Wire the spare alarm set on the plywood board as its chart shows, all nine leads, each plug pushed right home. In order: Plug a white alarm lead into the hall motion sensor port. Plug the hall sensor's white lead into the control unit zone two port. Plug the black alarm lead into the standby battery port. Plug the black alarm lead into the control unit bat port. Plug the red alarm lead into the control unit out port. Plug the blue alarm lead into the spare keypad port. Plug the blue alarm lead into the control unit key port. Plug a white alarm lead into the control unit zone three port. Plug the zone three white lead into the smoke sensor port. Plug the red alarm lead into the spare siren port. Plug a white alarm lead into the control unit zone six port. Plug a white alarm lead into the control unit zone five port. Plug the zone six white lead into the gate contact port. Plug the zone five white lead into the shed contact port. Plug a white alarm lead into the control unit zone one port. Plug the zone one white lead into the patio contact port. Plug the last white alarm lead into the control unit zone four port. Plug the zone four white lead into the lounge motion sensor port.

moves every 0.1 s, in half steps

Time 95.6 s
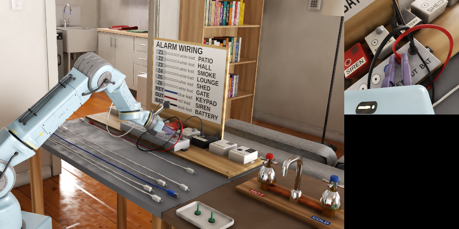C516 R509625623585548522525501403011e445553549

R502510501
R502502501
R500496500
hold
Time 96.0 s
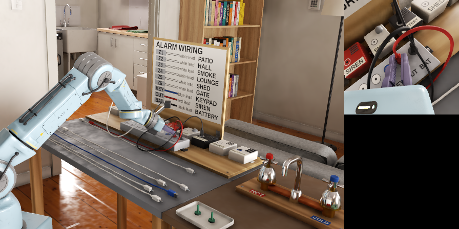C516 R509625623584550522525499403011e445552549

R500496500
hold
hold
R500496500501500498510
R500496500501500498506
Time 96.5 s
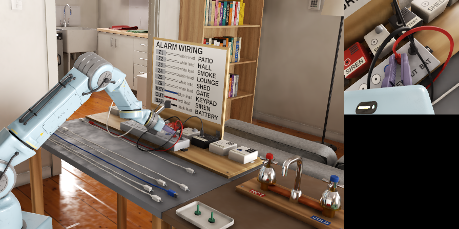C516 R509624623584550522525499403014e445552548

hold
hold
R497502498
R492500495
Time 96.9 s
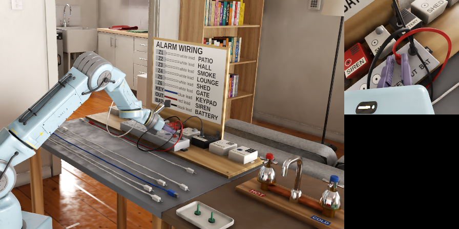C516 R509624623584550522525500403017e444552548

R482490491
R473480490
R466466490e480470483
R463450491e475464477
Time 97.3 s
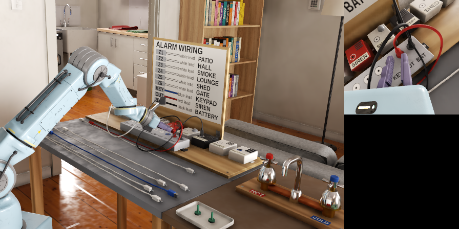C516 R503620621584550522526500403017e441547546

R459436490500502504500
R451428495501504510500
R436438500498508522500e469464473
R419460508496514540500e482480484
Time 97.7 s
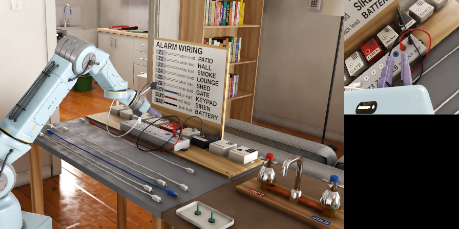C516 R492605620580557519523501403017e433538540

R408482515496518552500e490494501
R403494519493520555500e496506514
R402502520495522556500e501514524
R392508524498526556500e500516531
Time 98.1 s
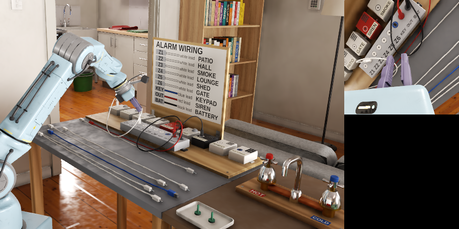C516 R472603623554584507507504400017e432538542

R384508526500528552500e498516532
R374508527504532550500e498516529
R371510527506534546500
R369510528508534543500
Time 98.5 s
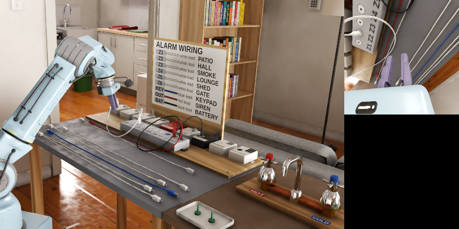C516 R445604629521598501483505402017e431541548

R369510528509534541500
R370512529510536540500e499510516
R372516530510536537500e501512517
R373520528509534534500e497512519
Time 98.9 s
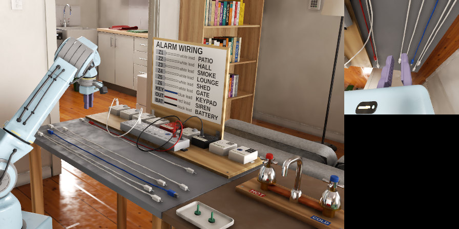C516 R417606635493600506457503410017e429542552

R377528526507530530500e495514523
R384538526507528526500e494516525
R397550524509524520500
R412562520510520514500
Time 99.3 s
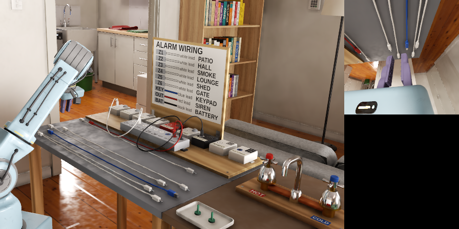C516 R392614640477596515439498420017e427545557

R428564516511516509500
R448552512508510505500
R470534507506506502500
R488516504
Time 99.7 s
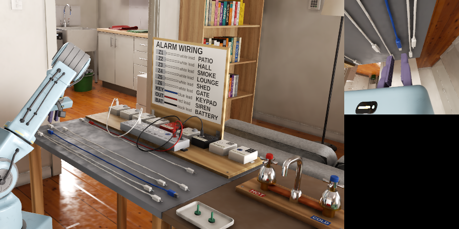C516 R380625643475594523433500426017e424547562

hold
hold
hold
R495514504500502500500
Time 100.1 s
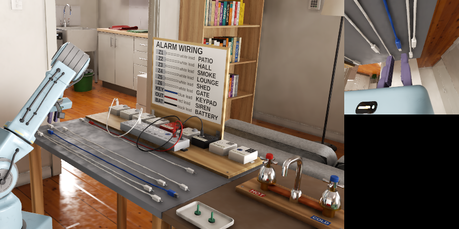C516 R379625643475594523433501426017e424547562

R493530507
R491544511500504500500
R494546510500504500500
R493542507
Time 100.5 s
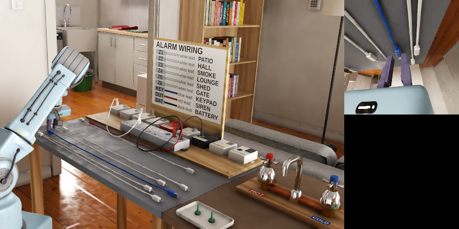C516 R378635645475594524431500428017e423551566

R499536502
R500524500
R502516501
hold
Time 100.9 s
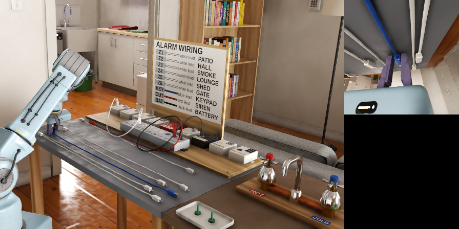C516 R377639645475594524431500428017e423553568

hold
R500504500500502500483
R500502500
hold
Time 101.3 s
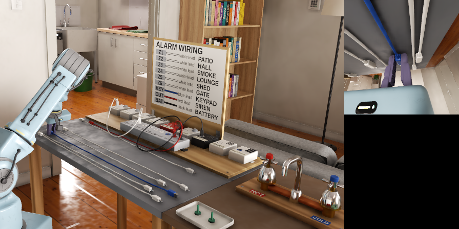C516 R377639645475594524430500428011e423553568

hold
hold
R503480499
R507458497499498497500
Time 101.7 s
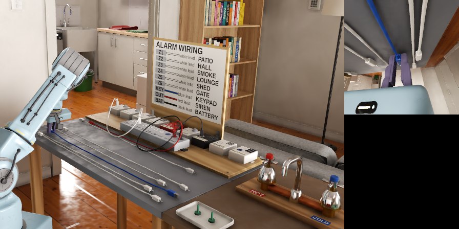C516 R378636645476594524431501428011e423552567

R524448489503494495500
R542448482506490490500e518470457
R561452475509488487500
R568460472508488484500
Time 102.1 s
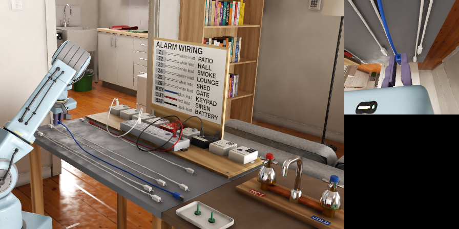C516 R388625641482594527437510423011e425546559

R574464469509486482500
R577464464510484480500
R583468463510484480500
R587472463510484478500
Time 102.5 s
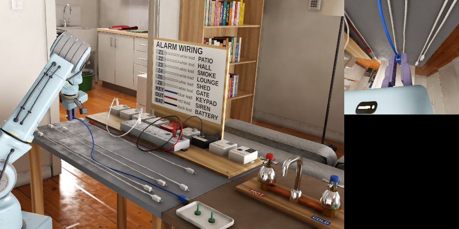C516 R406617633492594533449525418011e428538545

R590476463508484477500
R592478459508482477500e518480438
R600480459509482475500e521484437
R601484457509482475500
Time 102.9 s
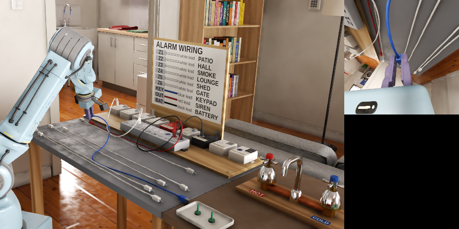C516 R427613625504592539466538414011e432533532

R598488458507482474500
R603488457507482474500
R603490457506482473500
R604492455506484473500
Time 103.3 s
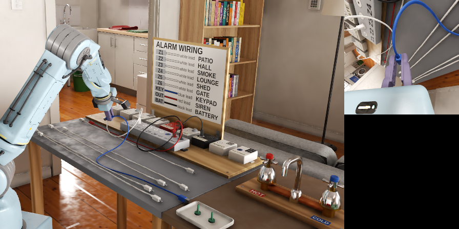C516 R449610615517587545487548413011e434530520

R604494455506484473500
R606494456504484472500e520504454
R606494456502484471500
R607494454502484471500
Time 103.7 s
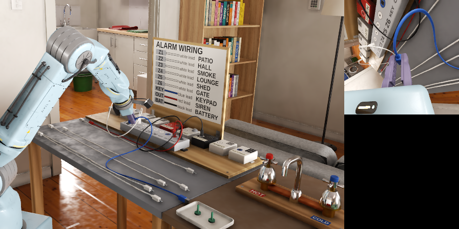C516 R472609605529581551509551414011e438531510

R606496456502484471500
R606498456502484471500
R607498454503486469500
R607496454502486468500
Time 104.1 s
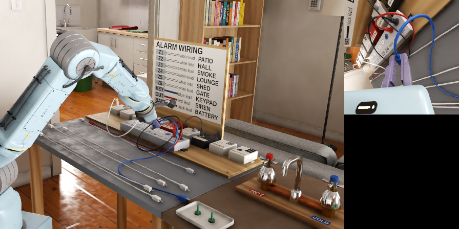C516 R496608595540572556530548417011e443534502

R605496458499486468500e533524471
R608498457499486468500e536528473
R608498457499488468500
R606498461499488468500
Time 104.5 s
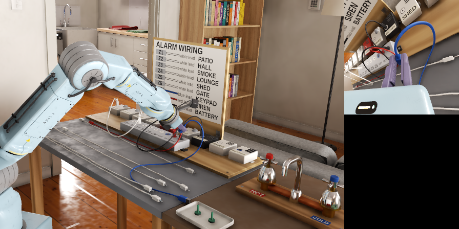C516 R519608586550562560549537421011e450539497

R594500467499490471500
R584500473497492475500e530528490
R575498479497492475500e545548470
R592502475498492470500e562572454
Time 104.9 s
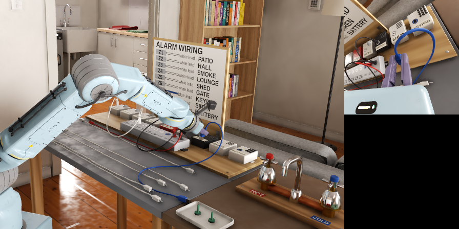C516 R538609580558552563561525424011e457546494

R602508485498490466500e573594456
R596520509496492465500e579614472
R578528533495494466500e573618494
R558528539495494471500
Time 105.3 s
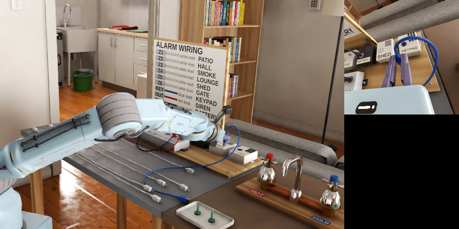C516 R557614584565539565569506428011e472568489

R538520534498496477500
R516510520
R503504507499500497500
R499498502
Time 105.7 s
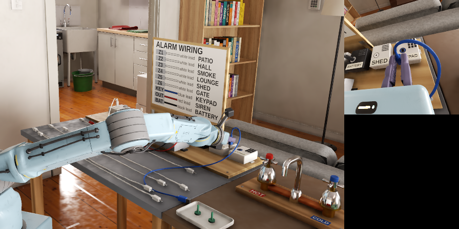C516 R560616587567535566570500429011e477578490

hold
hold
hold
R530506509
R553510517
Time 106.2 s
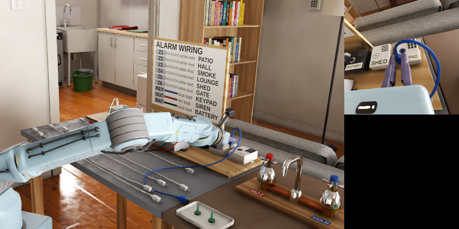C516 R563616587567535566570500429011e478578493

R543516522
R519516519501500498500
R509512523
R510506525
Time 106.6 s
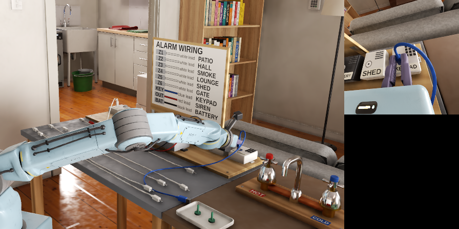C516 R569620592567534566570500429011e479581502

R512500536
R516500541
R514498545
R512498536
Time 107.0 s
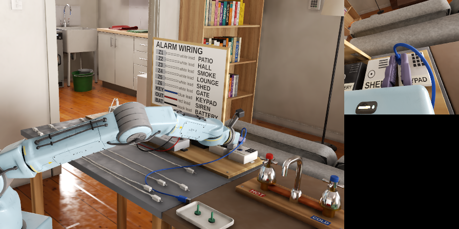C516 R572620601567534566570500429011e477581516

R508498521
R502498504
R494500480
R488504464
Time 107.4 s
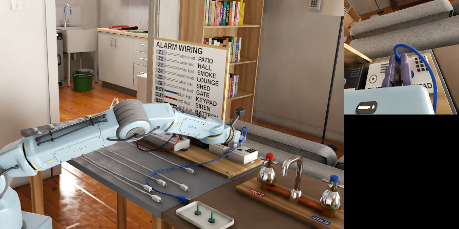C516 R572620602567534566570499429011e477581519

R489500462
R489500476
R494500487
R499504494
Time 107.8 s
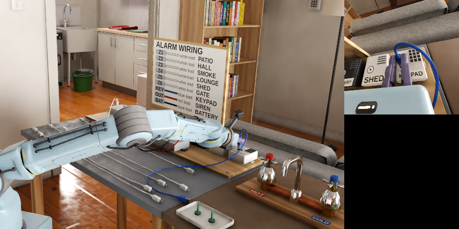C516 R570620596567534566570500429011e479581508

R500508500
R500510500
R500510500
R500512500
